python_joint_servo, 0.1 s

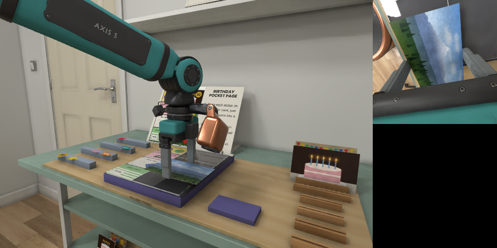R joints 35 -3 114 0 69 71, 504 -308 78, 0 1 -100, 96 -27 0, 101. Camera -8 -464 288, 95 26 -19, 26 -97 0
arm.servo_j([0.611, -0.057, 1.992, 0.008, 1.212, 1.231])
arm.gripper.move(0.101)

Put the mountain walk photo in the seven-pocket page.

arm.servo_j([0.595, -0.057, 2.023, 0.001, 1.175, 1.250])
arm.gripper.move(0.098)
